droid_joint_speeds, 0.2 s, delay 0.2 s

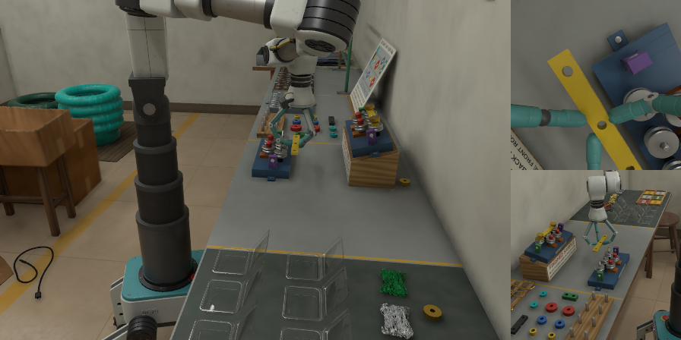R joints 84 34 -113 127 69 -73 -5, 413 -53 65, 0 0 -100, -23 97 0, 22, tips 0 -17 165, 17 10 167, -14 5 165. Torso joints 397. Base. Camera 102 -1157 544, 15 89 -42, 99 -16 0

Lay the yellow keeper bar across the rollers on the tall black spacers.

[-0.07, -0.28, 0.07, -0.11, -0.01, -0.05, 0.15, 0.96, 0.000, 0.000, 0.000, 0.000, 0.000, 0.000, 0.000, 0.000, 0.000, 0.000, 0.000, 0.000, 0.00]
